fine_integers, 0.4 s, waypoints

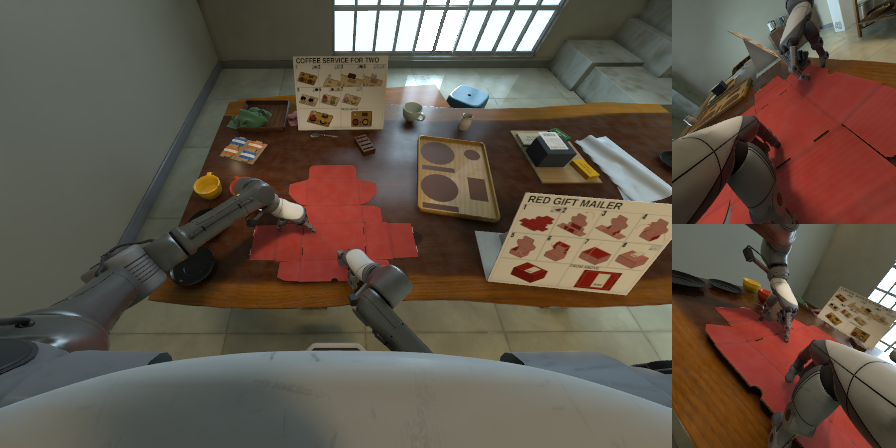R 405 -26 29, 4 22 -97, 91 38 13, 28, tips 14 19 123, 17 80 123, 7 47 80, -11 44 71. L 568 139 14, 0 -1 -100, -1 100 -1, 76, tips 8 13 131, 15 -111 134, 7 -47 80, -11 -44 72. Base. Head 0 57. Camera 121 0 757, 54 0 -84, 0 -100 0
40503,-2597,2911,-16663,-25381,-3228,2830,1438,1896,12345,1671,8022,12331,686,4670,7975,-1067,4393,7109,56820,13875,1397,-125,31390,-170,7586,843,1295,13147,1470,-11076,13428,655,-4747,8020,-1064,-4358,7175,0,0,0,4,9984

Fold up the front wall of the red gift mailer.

42177,-2509,5140,-15632,-24626,94,1330,1529,2463,12180,1615,7990,12335,607,4668,7993,-1067,4408,7125,56617,14180,552,-68,31452,78,5950,946,557,13372,1865,-9788,13824,654,-4745,8009,-1066,-4358,7165,0,-3,-2,24,9973
